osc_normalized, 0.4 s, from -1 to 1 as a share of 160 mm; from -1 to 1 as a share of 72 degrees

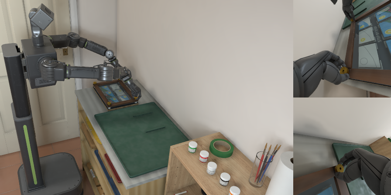R 637 -154 897, 0 0 -100, 63 -78 0, 17, tips 12 24 104, 20 54 105, 5 53 104, -8 35 48, -18 35 43. L 636 157 897, -1 2 -100, -63 78 2, 16, tips 14 -25 104, 20 -54 105, 4 -54 104, -8 -35 47, -18 -35 43. Base. Camera -142 -1773 2000, 40 75 -52, 90 -44 6

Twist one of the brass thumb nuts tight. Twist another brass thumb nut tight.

[0.006, 0.002, 0.003, 0.002, -0.004, -0.124, 0.92, -0.008, -0.073, 0.027, 0.005, 0.033, 0.008, -0.005, 0.037, 0.012, 0.000, 0.000, 0.000, 0.000, 0.000, 0.000, -0.001, -0.001, 0.000, -0.008, -0.001, -0.124, 0.95, -0.017, 0.080, 0.045, 0.008, -0.039, 0.014, 0.006, -0.044, 0.025, 0.000, 0.000, 0.000, 0.000, 0.000, 0.000, 0.000, 0.000, 0.000]
